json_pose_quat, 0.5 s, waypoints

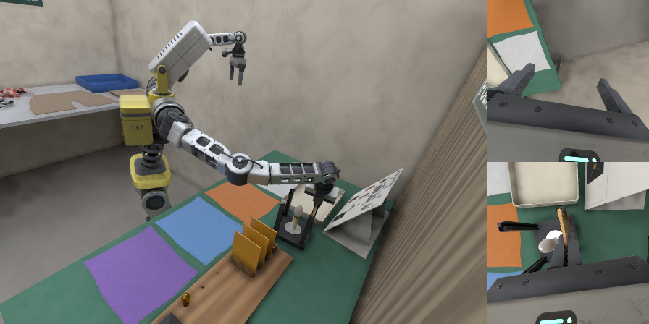R 541 -534 1015, 33 24 -91, 60 -80 0, 3. L 453 190 1312, 0 0 -100, 0 100 0, 110. Base. Camera -99 -1059 1596, 41 76 -50, 91 -41 13
{"right": {"position": [0.541, -0.534, 1.015], "rotation": [0.066, -0.929, -0.306, -0.197], "gripper": 0.003}, "left": {"position": [0.453, 0.190, 1.312], "rotation": [0.000, -0.001, 1.000, 0.000], "gripper": 0.110}, "base": [0.000, 0.000, 0.000]}

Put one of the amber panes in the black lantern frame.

{"right": {"position": [0.541, -0.534, 1.002], "rotation": [0.065, -0.929, -0.305, -0.197], "gripper": 0.000}}
